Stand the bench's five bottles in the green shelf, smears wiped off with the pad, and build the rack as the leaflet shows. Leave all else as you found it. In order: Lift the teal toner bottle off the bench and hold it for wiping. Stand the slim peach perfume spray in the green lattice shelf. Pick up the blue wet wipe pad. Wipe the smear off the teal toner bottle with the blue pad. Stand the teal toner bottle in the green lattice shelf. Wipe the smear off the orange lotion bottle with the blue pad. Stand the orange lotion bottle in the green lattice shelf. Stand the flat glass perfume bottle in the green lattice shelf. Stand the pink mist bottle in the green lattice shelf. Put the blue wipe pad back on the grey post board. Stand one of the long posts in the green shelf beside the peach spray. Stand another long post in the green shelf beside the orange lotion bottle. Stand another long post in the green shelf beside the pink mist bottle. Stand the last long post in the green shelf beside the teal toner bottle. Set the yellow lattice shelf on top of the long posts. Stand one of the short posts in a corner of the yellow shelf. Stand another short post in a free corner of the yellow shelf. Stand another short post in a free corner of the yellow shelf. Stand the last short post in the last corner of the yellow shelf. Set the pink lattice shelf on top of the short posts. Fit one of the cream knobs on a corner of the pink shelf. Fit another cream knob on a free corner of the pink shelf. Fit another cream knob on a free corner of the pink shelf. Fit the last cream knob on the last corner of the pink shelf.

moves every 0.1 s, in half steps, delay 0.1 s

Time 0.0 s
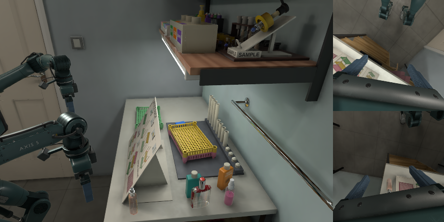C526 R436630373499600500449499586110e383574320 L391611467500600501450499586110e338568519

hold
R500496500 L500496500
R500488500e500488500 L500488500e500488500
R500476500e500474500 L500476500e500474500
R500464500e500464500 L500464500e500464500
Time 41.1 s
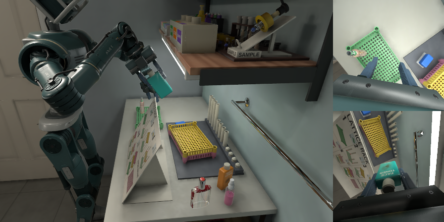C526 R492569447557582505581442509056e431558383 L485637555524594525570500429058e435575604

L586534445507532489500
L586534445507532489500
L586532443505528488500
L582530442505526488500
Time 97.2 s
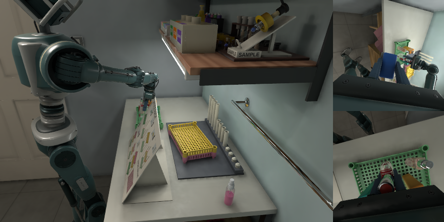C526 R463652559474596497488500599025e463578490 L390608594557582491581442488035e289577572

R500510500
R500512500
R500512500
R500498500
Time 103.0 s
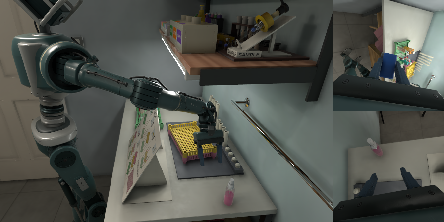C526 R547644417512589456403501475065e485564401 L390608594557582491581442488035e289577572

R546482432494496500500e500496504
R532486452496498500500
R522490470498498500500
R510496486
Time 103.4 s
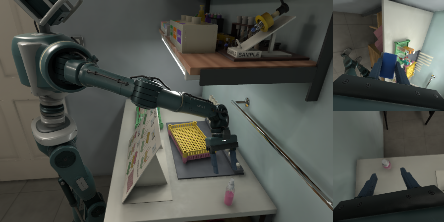C526 R556641403513587453404500472065e485563402 L390608594557582491581442488035e289577572

hold
hold
R500500500
R502504498
R506522490
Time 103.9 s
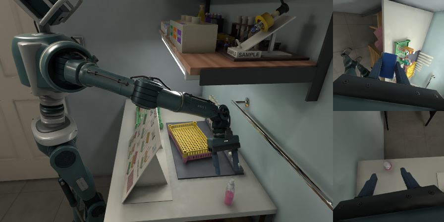C526 R557641402514587453404500472065e485563402 L390608594557582491581442488035e289577572

R510542482
R510554476
R508556476
R506550478
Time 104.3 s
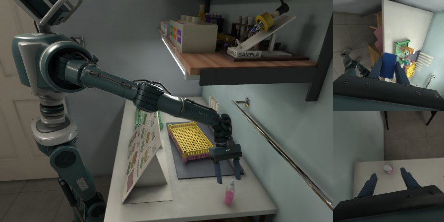C526 R559652398513587453404499472065e486570407 L390608594557582491581442488035e289577572

R506542482
R504532486
R502524490
R502516494
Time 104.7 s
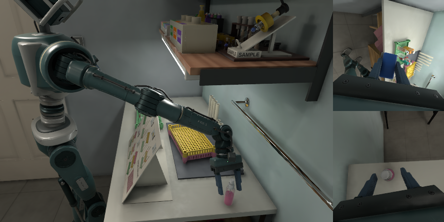C526 R560659395513587453404500472065e486576413 L390608594557582491581442488035e289577572

R502510496
hold
hold
hold
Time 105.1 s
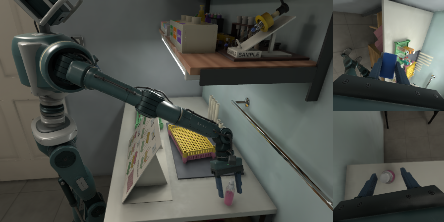C526 R560661394513587453404500472065e486578414 L390608594557582491581442488035e289577572

R500500500500500500497
hold
R500500500500500500497
hold
R500500500500500500497
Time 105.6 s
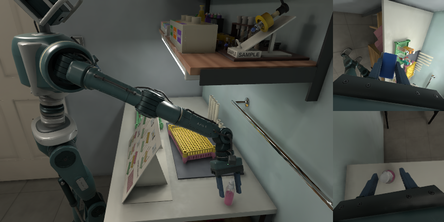C526 R560661394513587453404500472059e486578414 L390608594557582491581442488035e289577572

hold
R500500500500500500497
hold
R500500500500500500497
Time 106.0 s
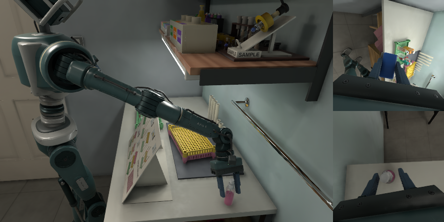C526 R560661394513587453404500472053e486578414 L390608594557582491581442488035e289577572

hold
R500500500500500500497
hold
R500500500500500500497
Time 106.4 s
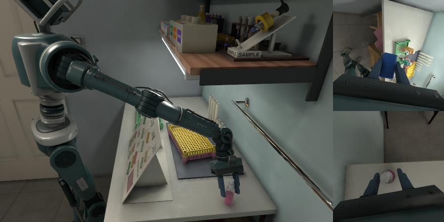C526 R560661394513587453404500472047e486578414 L390608594557582491581442488035e289577572

hold
R500500500500500500497
hold
R500500500500500500497
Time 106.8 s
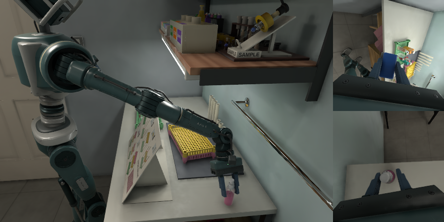C526 R560661394513587453404500472041e486578414 L390608594557582491581442488035e289577572

hold
R500500500500500500497
hold
R500500500500500500497
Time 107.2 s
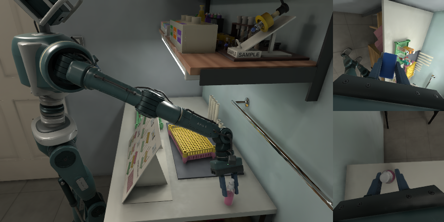C526 R560661394513587453404500472035e486578414 L390608594557582491581442488035e289577572

hold
R500500500500500500497
hold
R500500500500500500497
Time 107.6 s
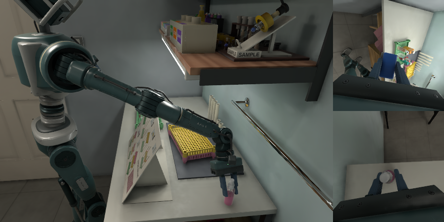C526 R560661394513587453404500472032e486578414 L390608594557582491581442488035e289577572

R500500500500500500497
R500500500500500500497
R500500500500500500497
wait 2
R500492500500500500497
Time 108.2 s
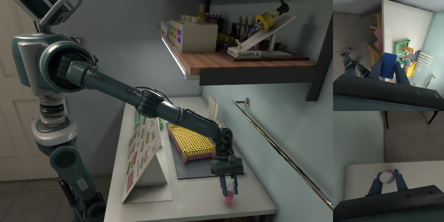C526 R560661394513587453404500472031e486578414 L390608594557582491581442488035e289577572

R500482500
R500468500
R500460506500498498500
R500458534500494488500
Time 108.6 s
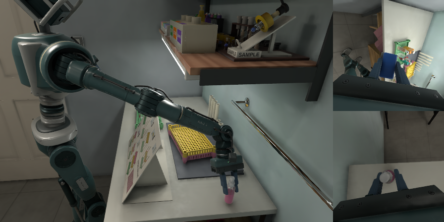C526 R560656394514587453404500472031e486573409 L390608594557582491581442488035e289577572

R500462564500490478500
R498462586502486474500e492460462
R496460598500482474500
R493460606500480476500
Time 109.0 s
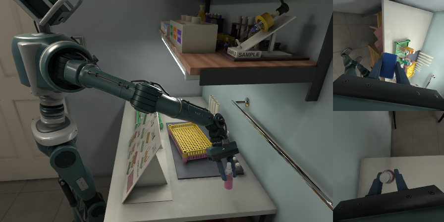C526 R560648406528584455407513465031e484566401 L390608593557582491581442488035e289577572

R489462606498480482500
R485466606496478486500
R481470608494478490500
R475478608494478494500
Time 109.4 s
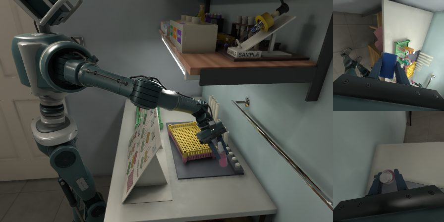C526 R557639428547578459416526452031e485563401 L390608593557582491581442488035e289577572

R471484606494478498500e518496542
R465490604494480500500e518498548
R461494604494482502500e518502554
R459500604494482504500e516504558
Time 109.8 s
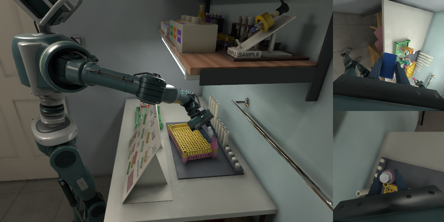C526 R551635451556575464426526438031e488563410 L390608594557582491581442488035e289577572

R459500604496484504500
R457500604496486506500
R457502602496488508500
R455502602496486508500
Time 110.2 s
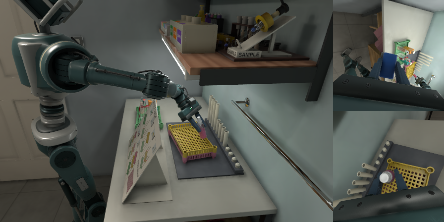C526 R541635476557576469434520428031e492565427 L390608594557582491581442488035e290577572

R451500602496486510500
R448498600496486514500e498502578
R446498598496486518500e494500578
R440498594496484520500e490500574
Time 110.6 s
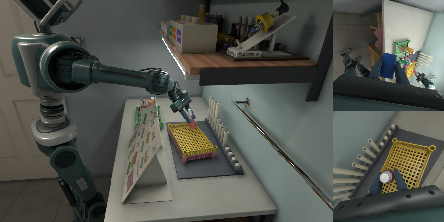C526 R530635497554579472441512420031e491566444 L390608593557582491581442488035e290577572

R432498592496482522500
R424494584498480522500
R416492574498478524500
R406490558498474524500
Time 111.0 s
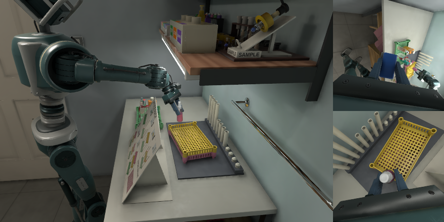C526 R517634514545586475449502414031e489566455 L390608594557582491581442488035e289577572

R398488539500472522500
R392488525502472518500e500492504
R390492513502470514500
R392502511504468508500
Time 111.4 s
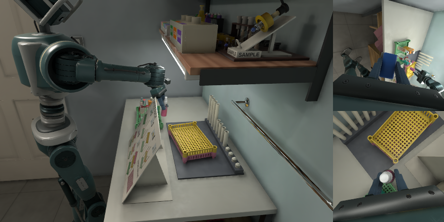C526 R495632523535592483468495405031e488566459 L390608594557582491581442488035e289577572

R396518515506468502500
R408536530506468496500
R424552546504468488500
R444560556504472484500
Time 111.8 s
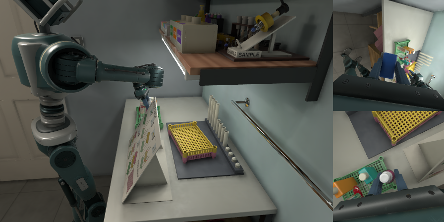C526 R473635527536593495492498400031e486569463 L390608593557582491581442488035e289577572

R466558556504478484500
R482544546502484486500
R488530532502490490500
R494516518502494494500
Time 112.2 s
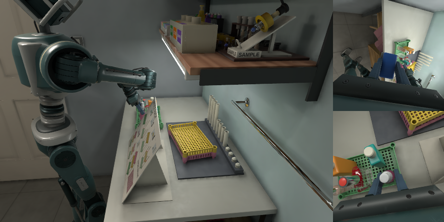C526 R464648539548588504509500400031e476576476 L390608594557582491581442488035e290577572

R498506508
hold
hold
R500500498
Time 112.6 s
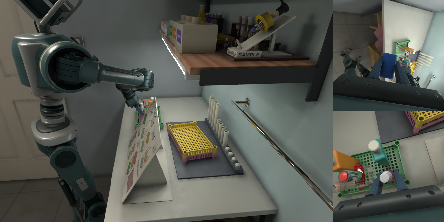C526 R463649540549587506511500401031e475577477 L390608593557582491581442488035e289577572

R500504498
R500510500
R500512500
R500512500
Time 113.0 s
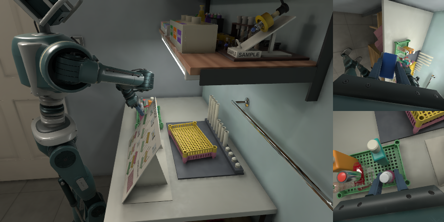C526 R463650540549587506511500401031e475577477 L390608594557582491581442488035e289577572

R500512500
R500512500
R500512500
R500510500
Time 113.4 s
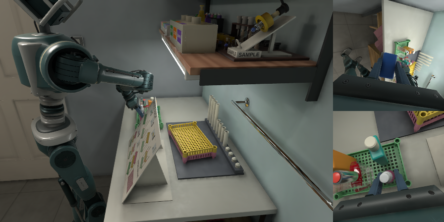C526 R463653540549587506511500401031e475579477 L390608594557582491581442488035e289577572

R500510500
R500510500
R498512500
R500500500
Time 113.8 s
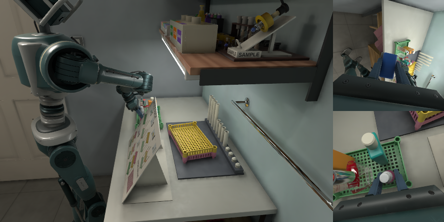C526 R463655540549587506511500401031e474580477 L390608593557582491581442488035e289577572

hold
hold
hold
hold
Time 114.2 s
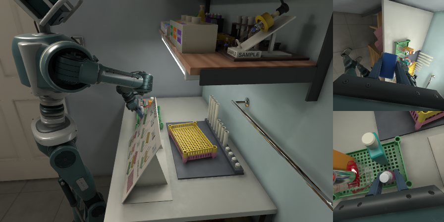C526 R463655540549587506511501401031e474580477 L390608594557582491581442488035e289577572

hold
R498500498498500502522
hold
hold
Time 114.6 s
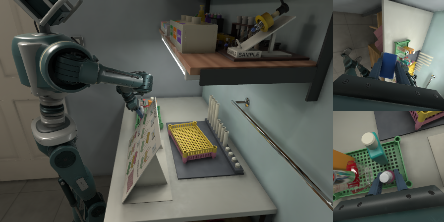C526 R463655540549587506511500401033e474580477 L390608594557582491581442488035e289577572

hold
hold
hold
hold
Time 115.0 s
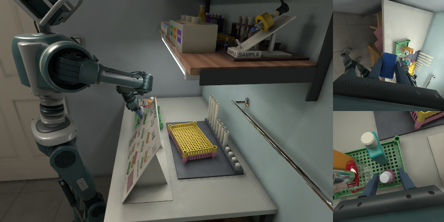C526 R463655540548587505511500401053e474580477 L390608594557582491581442488035e289577572

hold
R494486500 L500536484504498496500
R486470500 L506570468508498492500
R478450498 L532572462510500490500
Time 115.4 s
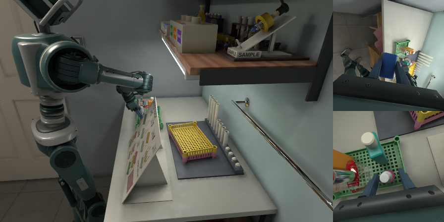C526 R463654540548587505511500401053e474580477 L390611592558581492580442488035e289578570

R472436498 L560554468512502490500
R470432498 L578530476512504492500
R470436498 L584512482510504494500
R474454488500502504500 L572500488508504496500e564440586
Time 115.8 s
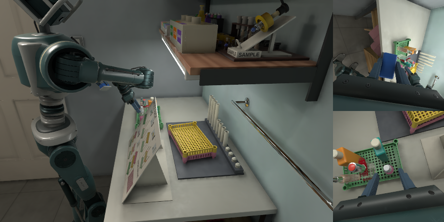C526 R456640539548587505511500401053e475573479 L403623585563577498576437481035e296576579

R482480478500504510500 L550494494506504498500
R486496470500504512500 L538492498506504500500
R484502470500504514500 L536494498506504500500
R484502470500506514500 L536494498506504500500
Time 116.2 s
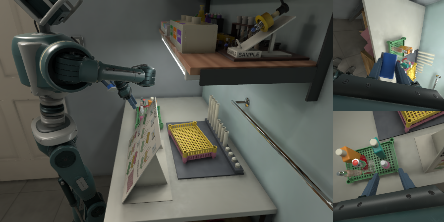C526 R453635535544590505510501400053e478573476 L413623583564577500575438476035e303570588

R488498460498508516500 L540490496508504502500
R494490438500510522500 L552476492512506506500
R500486418500512526500 L562466490516508512500
R502480404500516530500 L568454494518510518500
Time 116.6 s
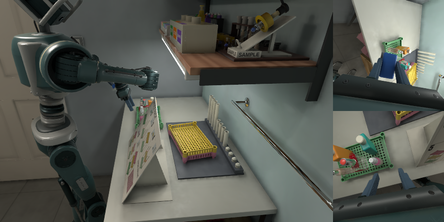C526 R450634526532595502504501400053e482574468 L422620582563578502575441470035e313584588

R503472396498518532500 L572448498518508522500
R511466394498516532500 L576454490518508524500
R521464396498514530500 L576466480516510526500
R532456404500512524500 L552480484510506518500
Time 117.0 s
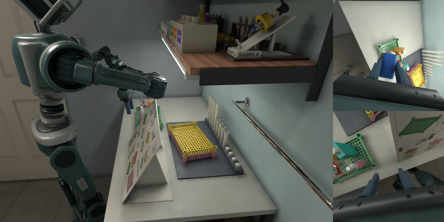C526 R452628502508600499491500400053e491572435 L439610580548587510580460456035e351594593

R540444418500510516500 L520492494504502506500
R544424444500504506500e498446412
R544414468502500498500
R530438486
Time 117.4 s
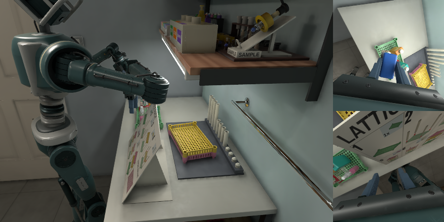C526 R460617487498600500486499401053e490565418 L444608578544589512582466453035e356593593

R512478496
hold
R500500502
hold
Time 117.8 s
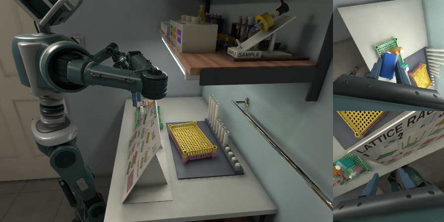C526 R464609485499600500486500401053e490560414 L444608578544589511581466453035e356593593

B500500493
B501501478
B501502462
B501502448
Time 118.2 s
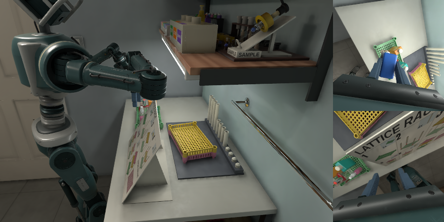C526 R464609482499600500482500402053e486560408 L448608576544589509579466450035e363593594

B501502438
B502503431
B502503429
B502503432
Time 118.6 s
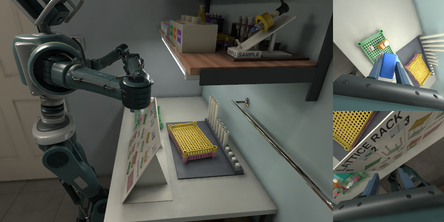C526 R464609465500600500464500407053e471560388 L466608561545589501569466436035e387593594

B502502439
B501502450
B501502465
R500500500 B500501481
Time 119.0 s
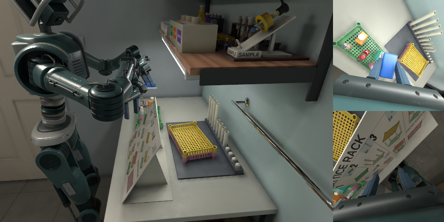C526 R461609451500600501448500414053e457560375 L480608544545589494557466425035e405593592

hold
hold
hold
hold
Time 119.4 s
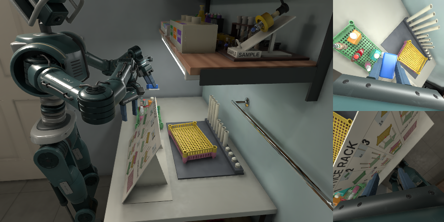C526 R461609449500600500447500415053e456560374 L481608542545589492555466424035e406593591

hold
hold
L527534492506504499500
L554568485515508500500
L568584481520510500500
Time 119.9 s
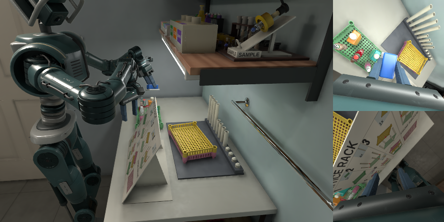C526 R461609449500600500447500415053e456560374 L483611542545589493554467423035e407594590

L568582481519510498500
L566582482517508499500
L566582482519508498500
L568582481519510498500
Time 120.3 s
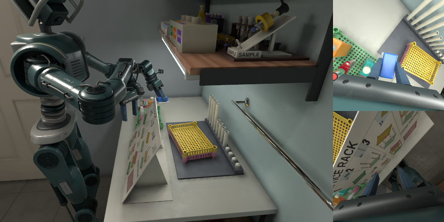C526 R461609449500600500447500415053e456560374 L497629538544590502549478415035e415598581

L568582481519510498500
L565582480517510499500
L565580480517510499500e548488441
L560572482517508499500e551472447
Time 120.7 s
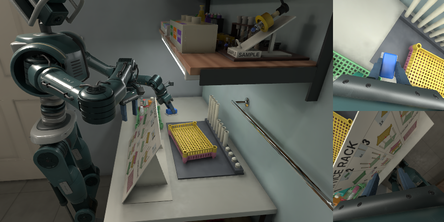C526 R461609449500600500447500415053e456560374 L512646534545589511542490410035e424600569

L552558488514508498500e548470450
L537542490510506498500e534478459
L524526494e521488469
L512512497502502499500
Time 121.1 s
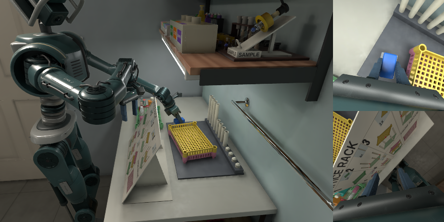C526 R461609449500600500447500415053e456560374 L522659531547587518537499407035e433595558

hold
hold
hold
L500504500
L500508500
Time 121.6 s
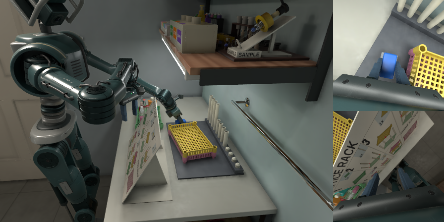C526 R461609449500600500447500415053e456560374 L524661530547586518536500407035e434594556

L500510500
L500512500
L499512498
L497512499
